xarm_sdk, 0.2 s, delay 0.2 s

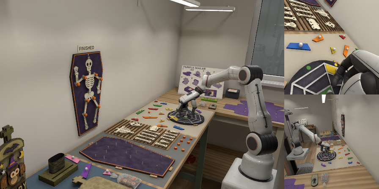R 581 -245 26, -1 0 -100, 79 61 -1, 7, tips 24 47 154, 25 88 156, 9 64 90, -14 61 80, -31 59 73. Base. Camera -26 1282 641, 52 -81 -28, -83 -56 5
arm.set_servo_cartesian([581.1, -245.1, 25.7, -179.6, -0.5, 127.9])
arm.set_gripper_position(45)
arm.move_thumb(24.4, 47.3, 153.9)
arm.move_index(25.3, 87.6, 156.0)
arm.move_middle(9.1, 63.9, 90.1)
arm.move_ring(-14.0, 60.7, 80.1)
arm.move_little(-31.2, 58.8, 72.8)
base.move(0.0, 0.0, 0.0)

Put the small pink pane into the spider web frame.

arm.set_servo_cartesian([583.7, -187.0, 80.0, -179.6, -0.6, 128.4])
arm.set_gripper_position(47)
arm.move_thumb(24.4, 46.0, 154.9)
arm.move_index(24.8, 87.4, 156.0)
arm.move_middle(9.1, 62.0, 104.4)
arm.move_ring(-13.9, 58.0, 90.1)
arm.move_little(-30.0, 56.6, 80.4)
